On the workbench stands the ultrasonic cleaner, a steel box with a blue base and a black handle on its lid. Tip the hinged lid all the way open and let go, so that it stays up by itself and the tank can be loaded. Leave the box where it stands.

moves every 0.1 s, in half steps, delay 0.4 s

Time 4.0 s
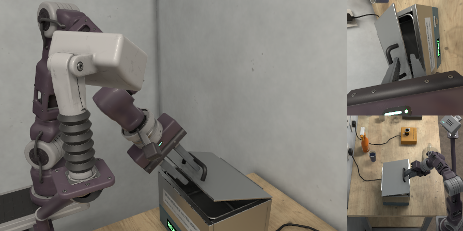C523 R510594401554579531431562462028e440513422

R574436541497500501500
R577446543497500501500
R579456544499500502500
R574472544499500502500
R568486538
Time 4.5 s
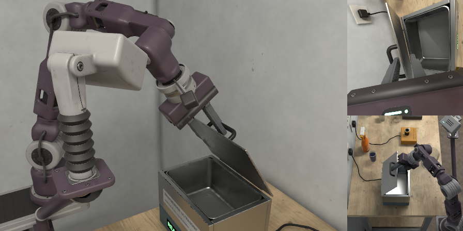C523 R525575410551581529429558461028e442513427

R557498533500500500500
R547504527500500500500
R535504519500500500500
R527504514500500500500
R518502509
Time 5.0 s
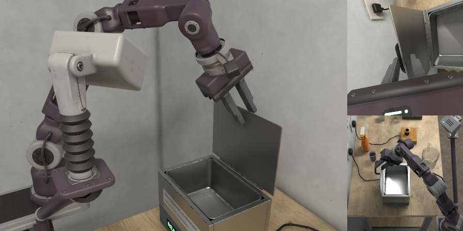C523 R543568420548583527427555459029e456519430

R510502506
R505502503
hold
R503500502
hold
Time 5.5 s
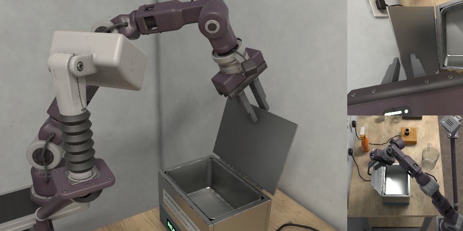C523 R551568424547584527427554459029e464524431

hold
R493486496500500500540
R483466489500500500540
R468442480501500498540
R458426476501500498540
R453418473500500500540
R455420474499500502540
R463432477
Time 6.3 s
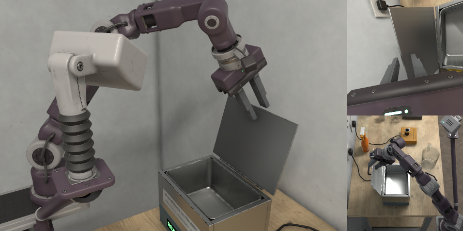C523 R549565423547584526426554459043e463524430

R473452483
R485476491
hold
hold
hold
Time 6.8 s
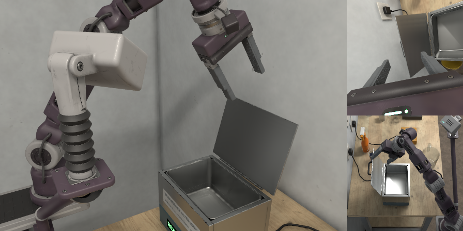C523 R539547417548584526427554459091e460522425

hold
hold
hold
hold
hold
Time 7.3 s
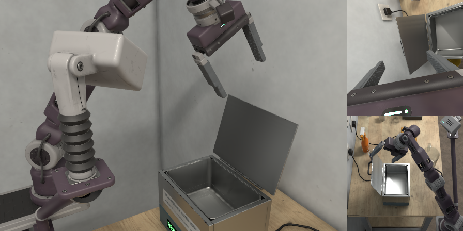C523 R537543416547584526426554459109e461522423

hold
hold
hold
hold
hold
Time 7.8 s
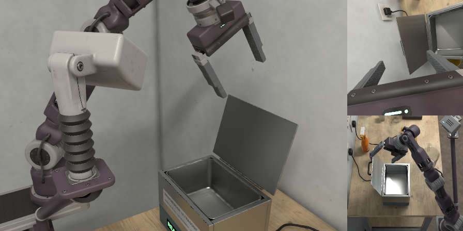C523 R537544416547584526426554459109e461522423

done
